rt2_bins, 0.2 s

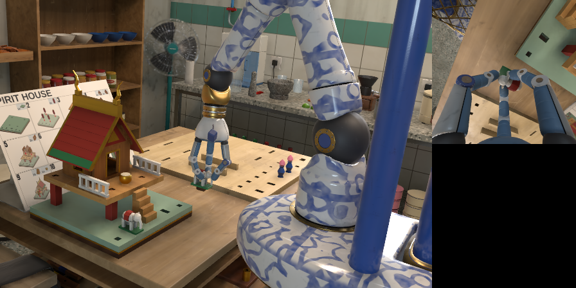R 405 -65 109, -5 12 -99, 100 5 -5, 22, tips 0 -19 146, 16 9 146, -17 10 147. Base. Camera -202 898 555, 50 -81 -30, -84 -54 8

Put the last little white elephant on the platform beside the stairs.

0 137 167 127 128 129 128 242 128 128 128 128 128 128 128 128 127 128 128 128
